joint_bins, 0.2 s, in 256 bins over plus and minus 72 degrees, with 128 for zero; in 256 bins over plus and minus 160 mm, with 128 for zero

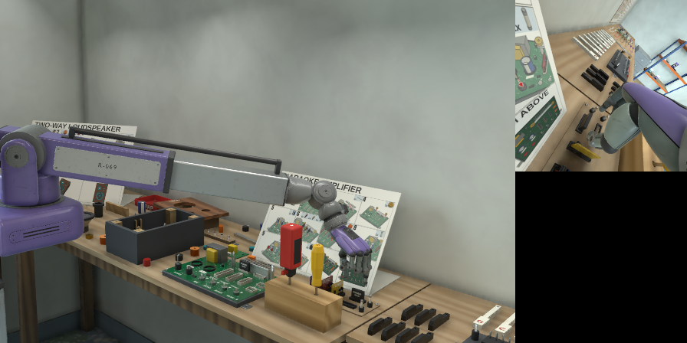R joints 41 81 278 -32 -59 59, 628 -607 74, 0 0 -100, 1 -100 0, 23, tips 15 18 122, 15 76 123, 7 36 87, -8 31 78, -18 32 70. Torso joints 690. Base. Camera -592 -1382 646, 72 67 -21, 69 -73 3

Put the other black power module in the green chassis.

128 126 133 127 129 129 62 128 128 128 128 128 128 128 128 128 128 128 128 128 128 128 128 128 128 128
